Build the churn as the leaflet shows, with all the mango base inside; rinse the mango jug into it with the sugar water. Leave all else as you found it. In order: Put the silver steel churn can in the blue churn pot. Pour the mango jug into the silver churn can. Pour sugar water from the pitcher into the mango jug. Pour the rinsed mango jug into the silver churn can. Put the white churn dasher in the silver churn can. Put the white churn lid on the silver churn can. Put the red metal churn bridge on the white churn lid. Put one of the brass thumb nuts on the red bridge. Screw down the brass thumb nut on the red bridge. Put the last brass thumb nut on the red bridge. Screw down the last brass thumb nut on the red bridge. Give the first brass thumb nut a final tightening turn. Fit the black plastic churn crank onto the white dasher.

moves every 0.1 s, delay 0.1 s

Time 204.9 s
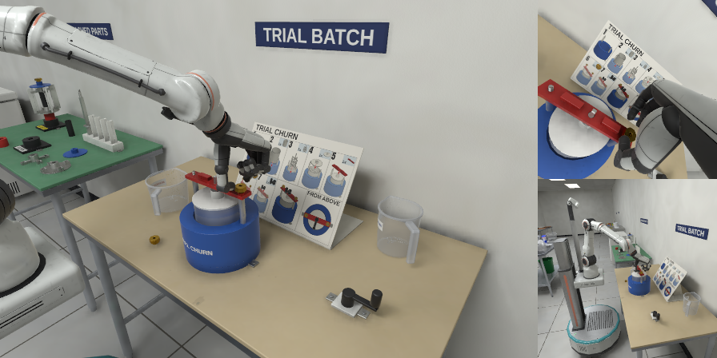C526 R478608452500600500562500579017t526540655i524594656m509562605r486557593l470556584e366506409

R495499485t498499500
R502499485
R508500486
R514500487t499498500
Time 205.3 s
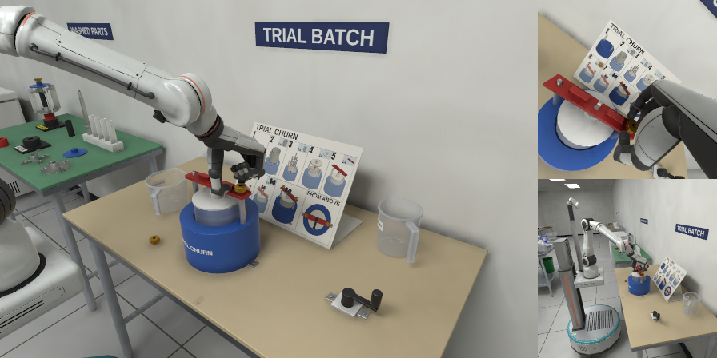C526 R477607447501600500562499579018t525540655i524597657m509562605r486557593l470556584e366506408

R516500490i500495499
R514500497i500494498
R512500505i500496499
R509499511i500499500
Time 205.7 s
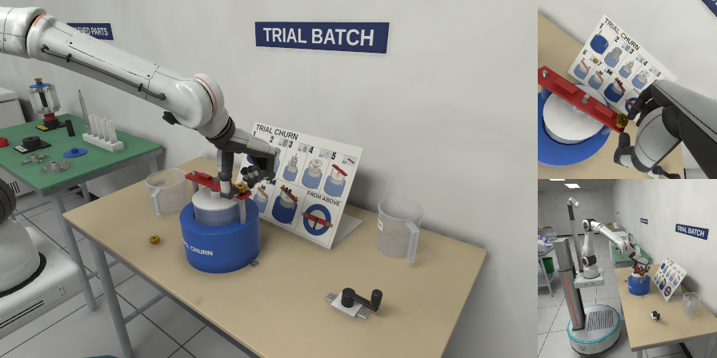C526 R484607444500600500562500579017t525539655i524593656m509562605r486557593l470556584e372507408

R504500513i500501500
R496499514i500501500
R489499514
R484500514t504504499
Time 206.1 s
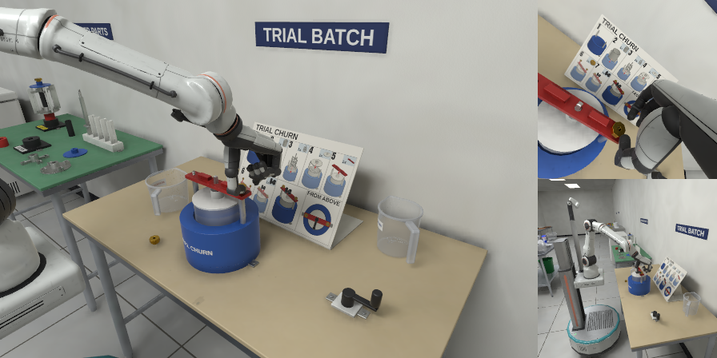C526 R485607449500600499562500579022t519535655i524594656m509562605r486557593l470556584e372507409

R481500512t507507499
R482501506t509509498
R486502498t507510498
R490501490t502505499
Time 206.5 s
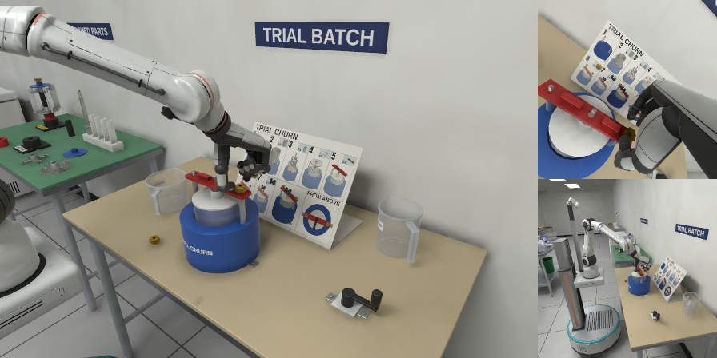C526 R478607452500600500562500579017t526540654i524594656m509562605r486557593l470556584e366506409

R494499486t499499500
R502499485t498497501
R509500486t498497501
R516500486
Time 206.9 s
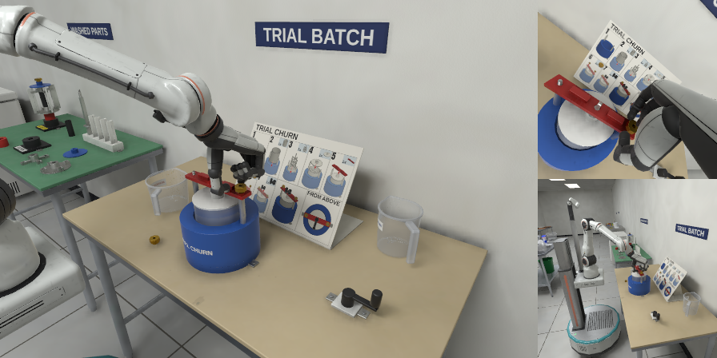C526 R477607448500600501561499579017t525540654i525596657m509562605r486557593l470556584e366506408

R520500486
R515501496i499495499
R511500503i500497500
R506499504i500499500
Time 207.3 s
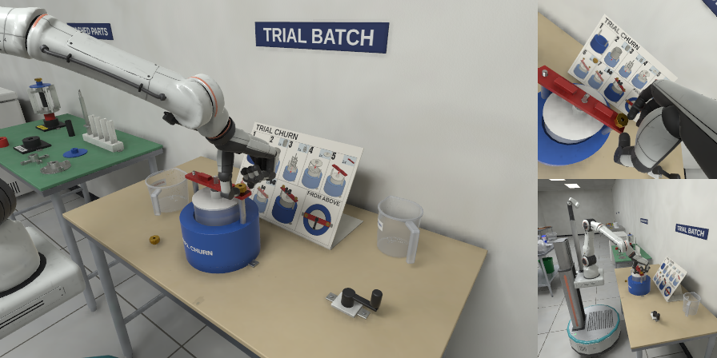C526 R484608444500600500562500579017t524539655i524594656m509562605r486557593l470556584e372507408

R501499502
hold
hold
R501499506
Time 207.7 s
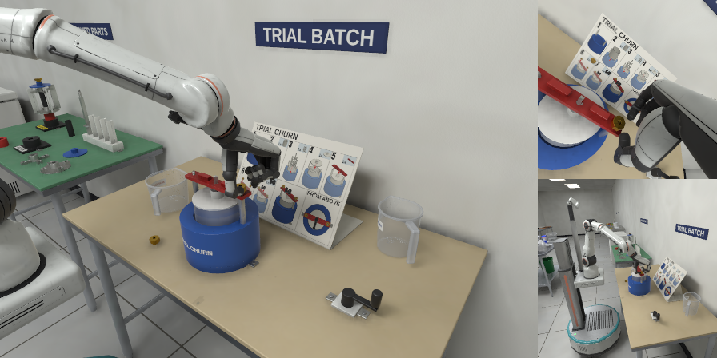C526 R485607445500600500562500579017t525539655i524593656m509562605r486557593l470556584e372508408

R503500512
R498500514
R490499514
R484500514t503504499
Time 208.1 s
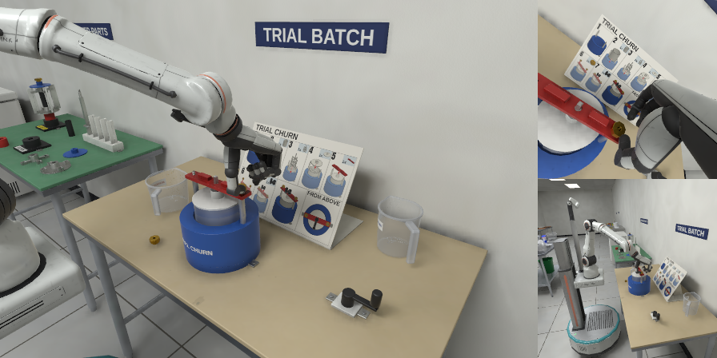C526 R485607449500600499562500579021t520535656i524593656m509562605r486557593l470556584e372507409

R481501512t508506499
R480501507t512508498
R482501501t513511498
R489501492t506508498
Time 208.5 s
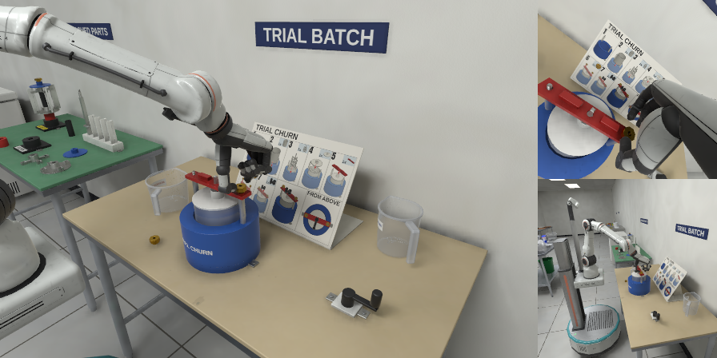C526 R478607452500600500561500579018t525539655i524593656m509562605r486557593l470556584e366506409

R494500486t499500500
R502499484t497497501
R508499485
R515499486i499499500
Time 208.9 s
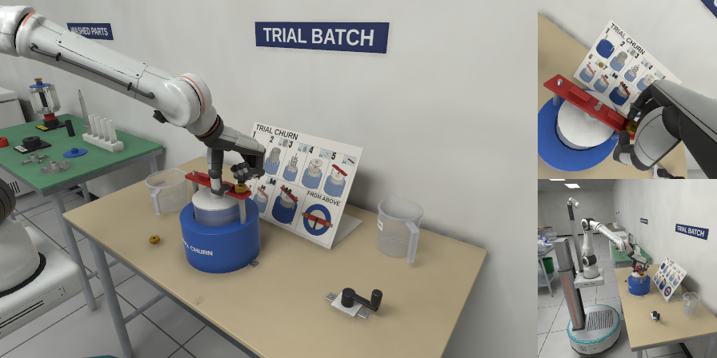C526 R476607448500600501561499579017t525541654i525595657m509562605r486557593l470556584e366506408

R520500486t499499500
R516501494i500496499
R512500503i500497499
R509499511
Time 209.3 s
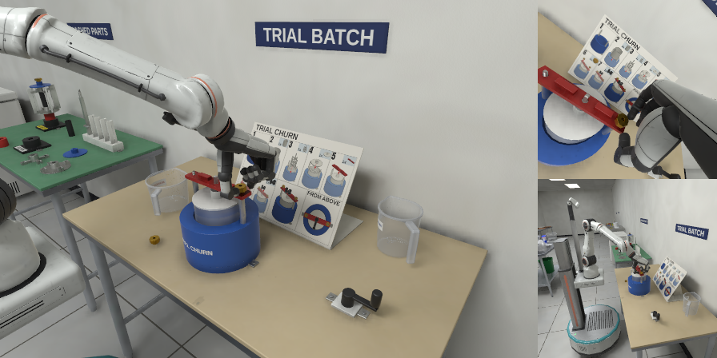C526 R484608444500600500562500579018t524539655i524594657m509562605r486557593l470556584e372507408

R504500514
R497499515i500501500
R490499513i500501500
R484500513t504504499i500500499
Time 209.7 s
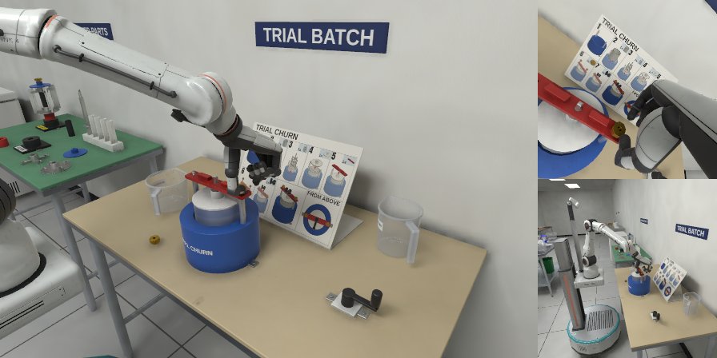C526 R485607449500600499562500579021t519535655i524594657m509562605r486557593l470556584e372508409

R480500512t508505499i500499500
R479500507t512506499
R480500501t517509498
R489500492t509508498
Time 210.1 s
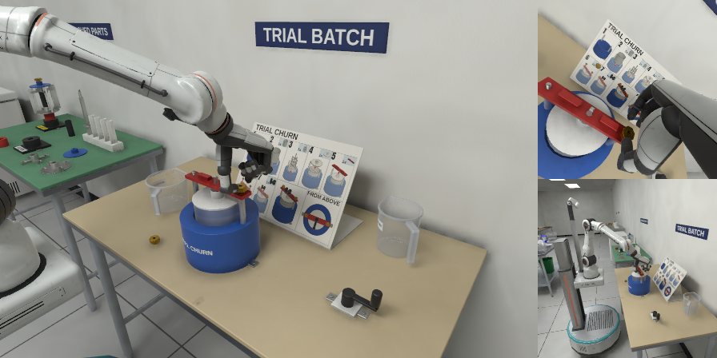C526 R478607452500600500561500579018t523538655i524594657m509562605r486557593l470556584e366506409

R494500486t501501500
R501500485t497498501
R508499486t496497501
R515499486
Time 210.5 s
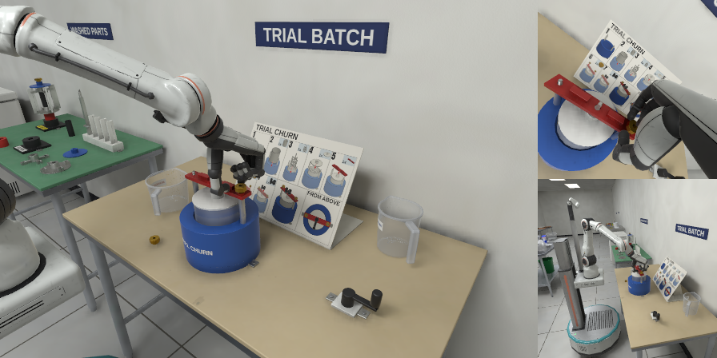C526 R476608448500600501561499579016t526541654i525595657m509562605r486557593l470556584e365506408

R520500486t499499500
R516501494i500495498
R512500503
R507499505i500499499
